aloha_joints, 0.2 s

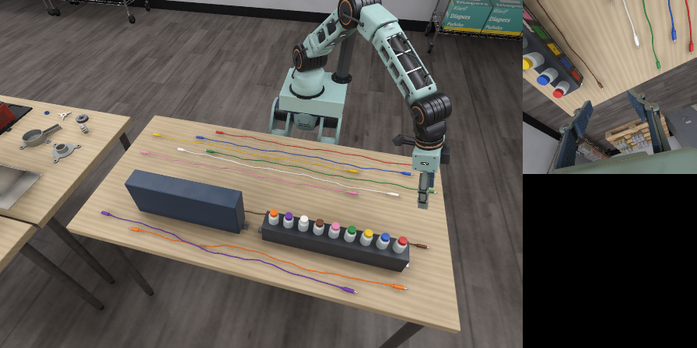R joints -35 39 3 76 12 52 -44, 519 434 206, 8 30 -95, -97 25 0, 79. Torso joints 330. Base. Camera 1171 133 936, -63 -19 -75, -26 96 -3
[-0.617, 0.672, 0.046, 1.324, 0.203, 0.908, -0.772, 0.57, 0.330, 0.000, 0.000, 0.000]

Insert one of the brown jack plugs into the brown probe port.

[-0.598, 0.803, 0.086, 1.232, 0.197, 0.882, -0.861, 0.34, 0.330, 0.000, 0.000, 0.000]
